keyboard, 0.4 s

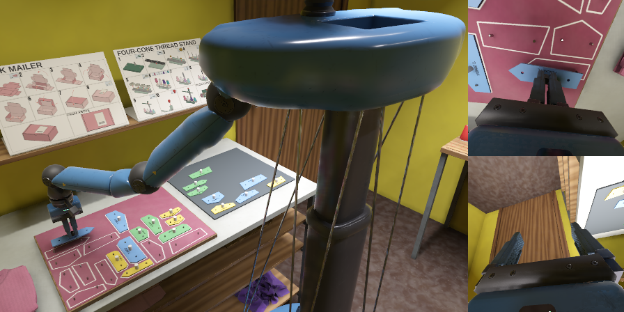R 455 674 1395, -29 82 49, -86 0 -52, 94. L -572 779 939, 1 100 0, -82 0 -58, 11. Base. Camera 846, -1 46 89, 100 2 0

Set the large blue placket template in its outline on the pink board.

L> a13 f5 s15 q3 x11
